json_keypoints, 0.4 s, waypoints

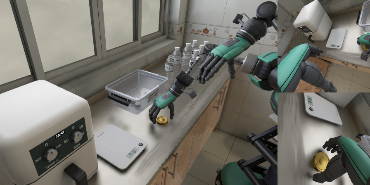R 674 -140 22, 0 -1 -100, 98 19 0, 79, tips 15 0 124, 21 93 125, 4 93 125, -12 93 121, -28 95 107. L 559 45 327, 0 0 -100, -100 0 0, 96, tips 15 12 123, 21 -106 124, 4 -106 125, -13 -107 122, -28 -104 102. Camera 912 589 604, -14 -86 -50, -99 16 1
{"right": {"points": [673.4, -138.9, 141.9, 625.2, -149.2, 21.8, 722.0, -130.4, 21.9], "thumb": [15.1, -0.1, 124.5], "index": [20.9, 93.4, 125.4], "middle": [3.9, 93.5, 125.3], "ring": [-12.4, 93.3, 121.4], "little": [-27.8, 95.1, 107.0]}, "left": {"points": [559.3, 45.4, 447.2, 501.2, 45.4, 327.3, 617.2, 45.5, 327.2], "thumb": [15.1, 12.0, 123.1], "index": [21.1, -105.7, 124.2], "middle": [4.0, -106.2, 125.3], "ring": [-12.5, -106.9, 121.5], "little": [-28.1, -104.4, 102.2]}}

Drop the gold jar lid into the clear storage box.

{"right": {"points": [673.2, -138.4, 136.7, 627.9, -148.1, 16.7, 719.2, -130.3, 16.8], "thumb": [15.1, 3.3, 124.5], "index": [20.9, 91.0, 125.4], "middle": [3.9, 90.9, 125.3], "ring": [-12.4, 91.6, 121.4], "little": [-27.7, 91.3, 107.9]}, "left": {"points": [559.1, 45.4, 447.5, 501.0, 45.3, 327.6, 617.0, 45.5, 327.5]}}
